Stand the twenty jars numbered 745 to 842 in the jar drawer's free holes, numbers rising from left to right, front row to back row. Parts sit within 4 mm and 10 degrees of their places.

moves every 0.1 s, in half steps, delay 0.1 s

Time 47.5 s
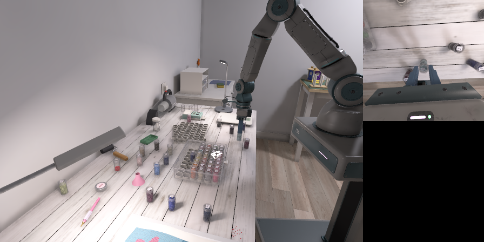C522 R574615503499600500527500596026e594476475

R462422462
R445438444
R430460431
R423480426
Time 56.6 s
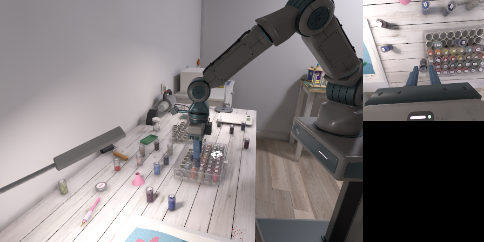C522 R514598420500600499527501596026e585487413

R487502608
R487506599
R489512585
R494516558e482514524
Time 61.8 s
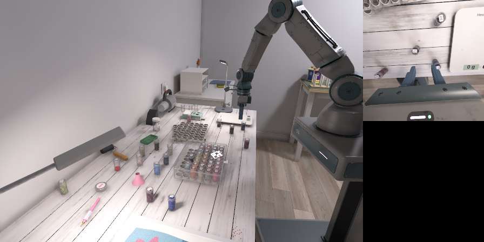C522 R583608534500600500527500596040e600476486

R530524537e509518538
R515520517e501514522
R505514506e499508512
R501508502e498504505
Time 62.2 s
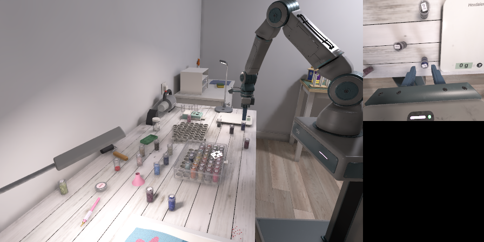C522 R589612541500600500527500596040e602480494

Re498502501
hold
hold
hold
hold
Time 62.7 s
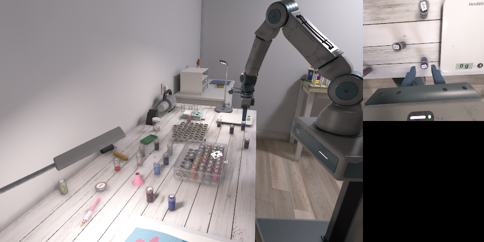C522 R589613541500600500527500596040e602481495

R501510502
R504520503
R504524503
R501518502501500502500
R499512498
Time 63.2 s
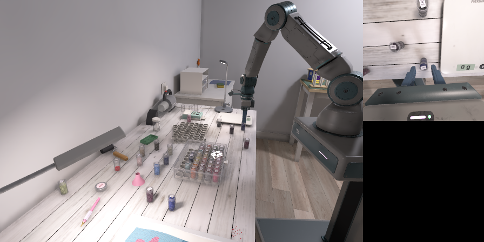C522 R590616542500600500527500596040e602483497

R500508500
R500504500
hold
R500500500500500500483
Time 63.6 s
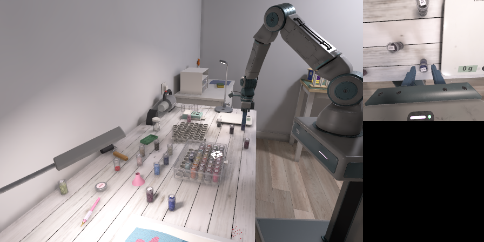C522 R590618542499600500527500596040e602484499

hold
hold
hold
R500496500
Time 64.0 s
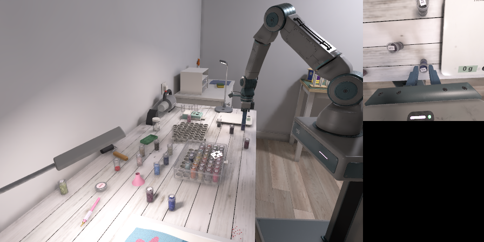C522 R590618542499600500527500596026e602484499

R500478500500500500496
R498454496
R487428486
R473416471
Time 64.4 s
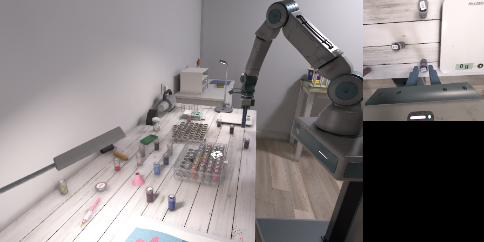C522 R590614542499600500527500596026e603481496

R455426451
R438448434
R427472424
R423488421e469494435
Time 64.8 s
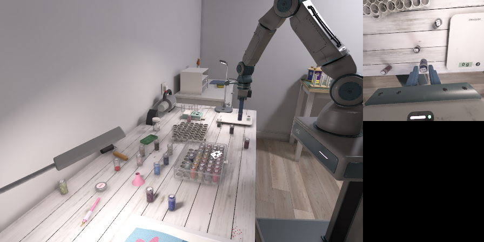C522 R579598530499600500527500596026e603472482

R422496419e467500438
R424500418e469502444
R424500418e474504448
R422500419500500500500e474508448
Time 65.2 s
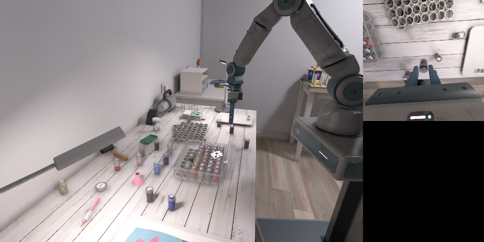C522 R563597513500600500527500596026e597471469

R422500419
R422500419
R422500419
R422500419
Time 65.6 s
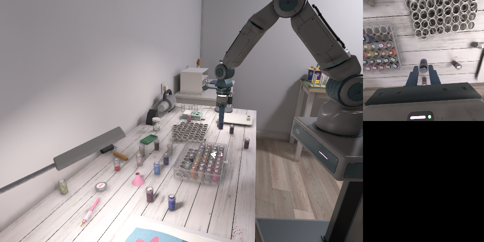C522 R547597496500600500527500596026e591473458

R422500419
R424500418
R422502419
R423506421
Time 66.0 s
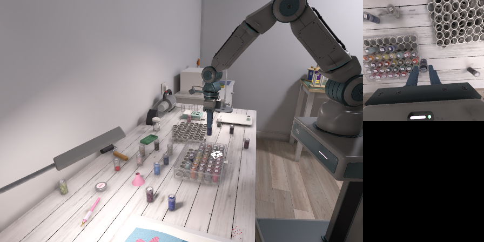C522 R531597478500600500527500596026e586477447

R430512427
R440516438
R458518458
R476516476
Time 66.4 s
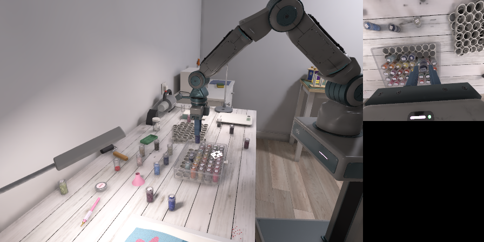C522 R517600464500600500527500596026e580484439

R490512489
R498508496
R500504500
hold
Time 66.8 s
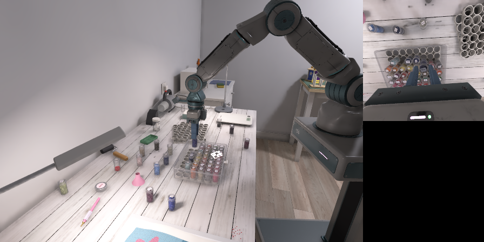C522 R515603461499600500527501596026e578487438

hold
R500500500
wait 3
R500516500
R500534500498500501500
R500550500
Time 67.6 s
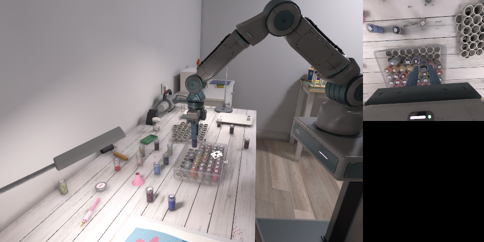C522 R515604461499600500527501596026e577488438

R501552502e478530501
R500542500
R500530500
R500518500
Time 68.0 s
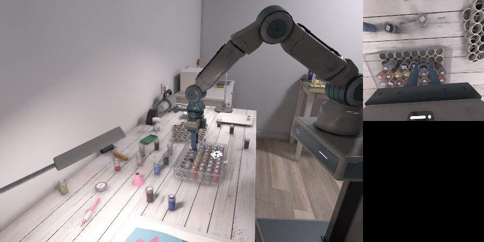C522 R515614462499600499527501596026e573493439

R500512500
hold
hold
hold
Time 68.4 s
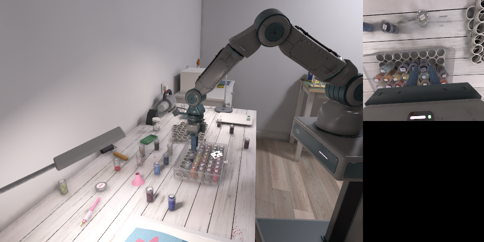C522 R515617461499600499527501596026e572495439

R500500500500500500510
R500500500500500500505
hold
hold
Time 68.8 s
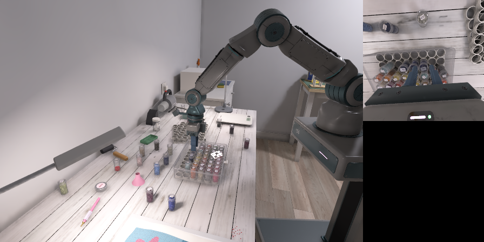C522 R515617462499600499527501596031e572495439

R501490497
R498470492
R492458468
R481462436
R474476411500500500509
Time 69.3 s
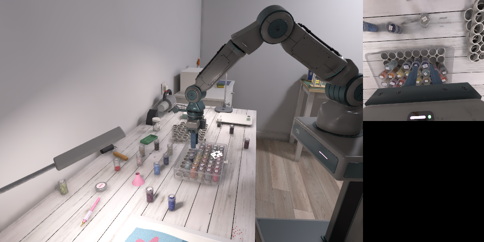C522 R514613460499600499527501596031e574492437

R469486402
R470494399
R469500397
R471502396
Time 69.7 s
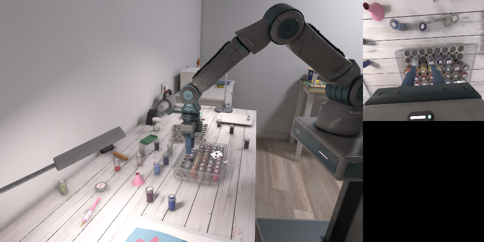C522 R509608442499600499527502596040e575493426

R469500397502500499500e500532443
R470500399e500538443
R471500396e498540448
R470500399e497542455
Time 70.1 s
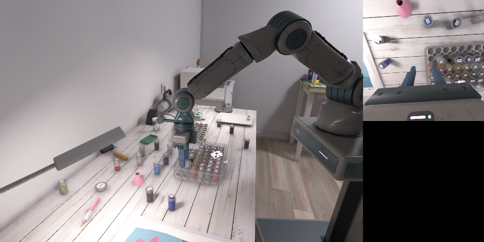C522 R503608420500600499527501596040e575500414

R469502397
R472508403
R476514416
R482518438
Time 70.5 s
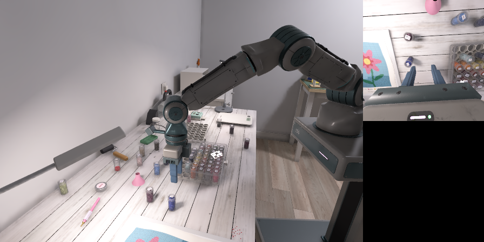C522 R496609396500600500527500596040e574510406

R489520463
R494516483
R497510495
R499506498
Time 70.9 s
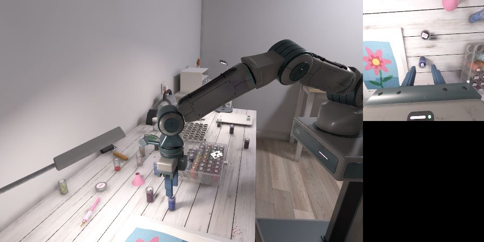C522 R494612386500600499527501596040e572518403

hold
hold
hold
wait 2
R498510501
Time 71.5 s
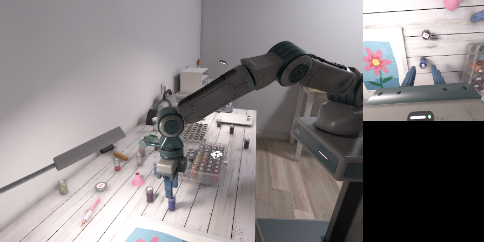C522 R493613386500600499527501596040e572518403

R498520501
R500524500
R500518500
R500512500
